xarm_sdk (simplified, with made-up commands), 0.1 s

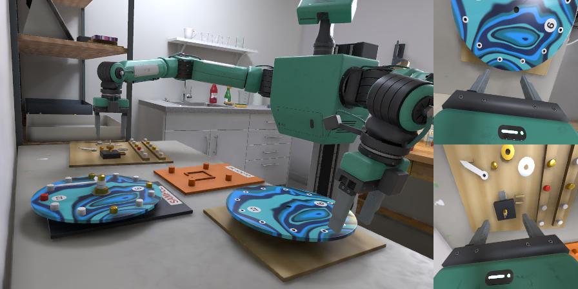R 746 -287 97, 0 0 -100, -100 -2 0, 74. L 510 514 85, 0 -22 -98, -100 -1 0, 70. Base. Camera 962 800 292, -51 -84 -19, -86 50 8
right.set_servo_cartesian([745.7, -287.0, 96.6, -179.9, 0.1, -88.6])
right.set_gripper_position(572)
left.set_servo_cartesian([510.2, 513.8, 85.3, 179.9, -12.4, -89.7])
left.set_gripper_position(541)
base.move(0.0, 0.0, 0.0)

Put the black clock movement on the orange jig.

right.set_servo_cartesian([745.4, -286.4, 90.9, -179.9, 0.1, -88.6])
left.set_servo_cartesian([510.2, 513.8, 85.3, 179.8, -12.4, -89.7])
base.move(-0.1, -0.2, 0.0)
